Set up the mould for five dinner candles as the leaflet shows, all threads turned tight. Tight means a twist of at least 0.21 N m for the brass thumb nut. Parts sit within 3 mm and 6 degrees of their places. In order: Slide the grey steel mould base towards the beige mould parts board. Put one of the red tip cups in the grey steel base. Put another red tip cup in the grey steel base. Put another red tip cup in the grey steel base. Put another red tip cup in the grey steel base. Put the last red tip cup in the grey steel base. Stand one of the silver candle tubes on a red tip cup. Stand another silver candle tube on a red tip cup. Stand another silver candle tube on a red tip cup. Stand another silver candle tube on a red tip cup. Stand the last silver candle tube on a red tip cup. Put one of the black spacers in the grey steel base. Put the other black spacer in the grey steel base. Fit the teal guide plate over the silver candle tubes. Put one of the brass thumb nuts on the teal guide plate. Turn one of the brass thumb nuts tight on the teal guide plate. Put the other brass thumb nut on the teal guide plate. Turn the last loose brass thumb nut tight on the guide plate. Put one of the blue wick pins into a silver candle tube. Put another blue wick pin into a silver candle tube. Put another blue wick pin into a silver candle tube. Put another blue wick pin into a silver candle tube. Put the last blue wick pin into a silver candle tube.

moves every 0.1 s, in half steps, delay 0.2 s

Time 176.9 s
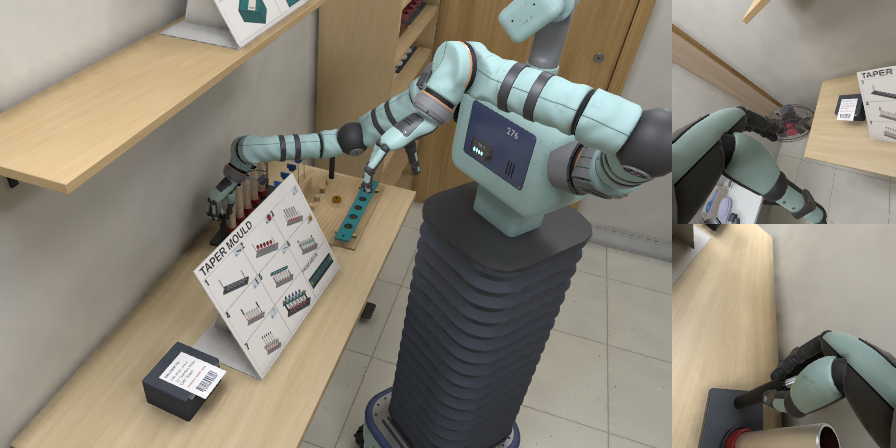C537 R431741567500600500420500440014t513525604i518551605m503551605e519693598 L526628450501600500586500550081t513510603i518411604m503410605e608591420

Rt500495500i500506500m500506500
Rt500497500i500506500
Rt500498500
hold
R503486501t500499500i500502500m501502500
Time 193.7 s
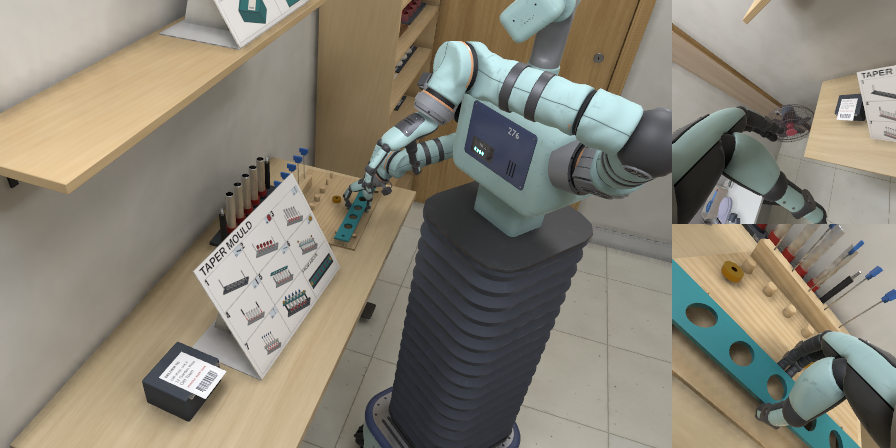C537 R527759609501600500405501533042t512512605i518566606m503566606e618693619 L526628450500600500586500550081t513510603i518411604m503410605e607591420

R502470499t501511499i500496499m500497499
R502458499t501512499i500493499m500496499
R500456500t500511498i500493499m500494499
R500472500t499499500i500499500m500499500
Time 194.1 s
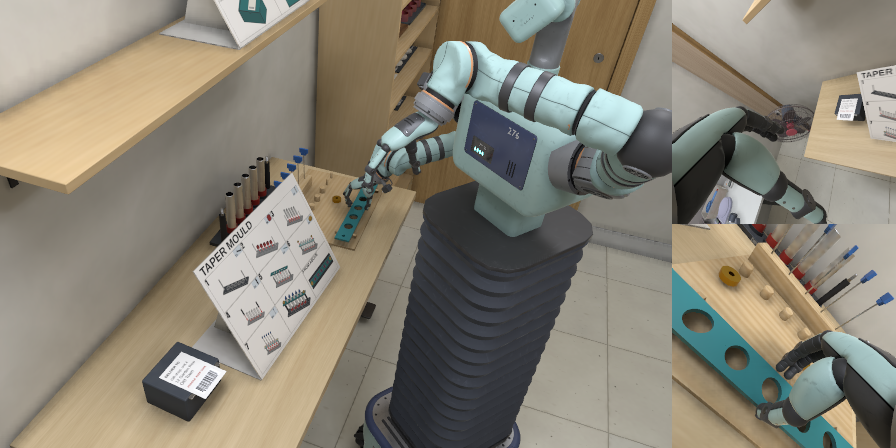C537 R527755609501600500405501533034t513517604i518563605m503564605e619692620 L526628450500600500586500550081t513510603i518411604m503410605e607591420

Rt499501501i500497501m500496501
R500496500m500496501
Ri500496500
Rt500504500i500494500m500494500
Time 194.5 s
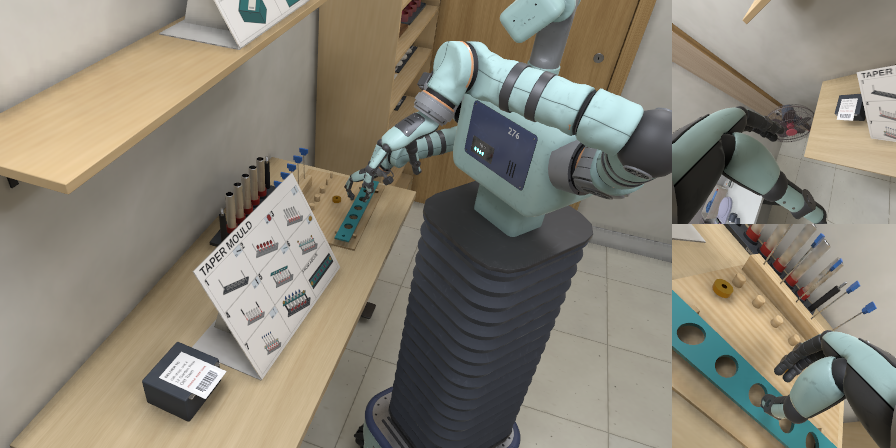C537 R527751609501600500405501533026t513521604i518558605m503560605e619691621 L526628450500600500586500550081t513510603i518411604m503410605e607591420

Rt500505500i500494500m500494500
Ri500495500m500494500
Rt500504500i500494500m500494500
Rt500505500i500494500m500494500
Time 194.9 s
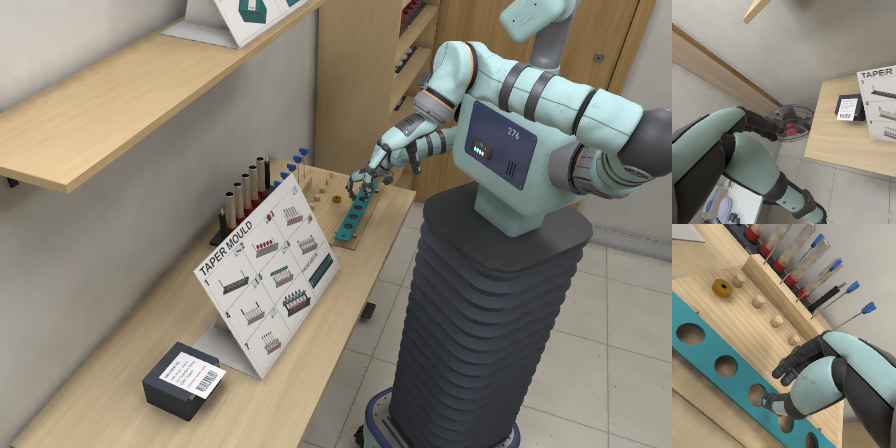C537 R527750609501600500405501533015t513525605i518552606m503553606e619691621 L526628450500600500586500550081t513510603i518411604m503410605e607591420

Ri500494500m500494500
Rt500499500i500498500m500501500
Rt500493500i500510500m500510500
Rt500487500i500517500m500516500
